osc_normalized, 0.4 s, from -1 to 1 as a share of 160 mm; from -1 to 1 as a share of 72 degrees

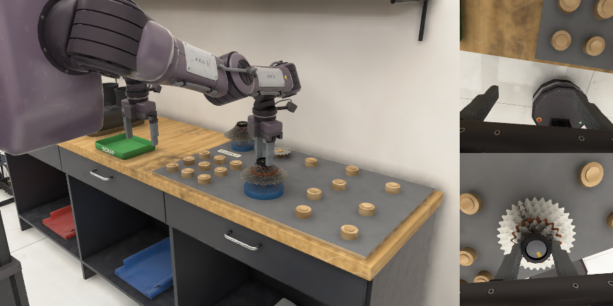R 644 -115 895, 0 0 -100, -38 -93 0, 43. L 515 265 920, 0 0 -100, 0 -100 0, 110. Base. Camera -320 -759 1355, 73 58 -36, 62 -79 -2

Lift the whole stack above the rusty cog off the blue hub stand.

[-0.001, -0.004, 0.005, -0.004, -0.004, 0.172, -0.05, 0.000, 0.000, 0.000, 0.000, 0.000, 0.000, -1.00, 0.000, 0.000, 0.000]
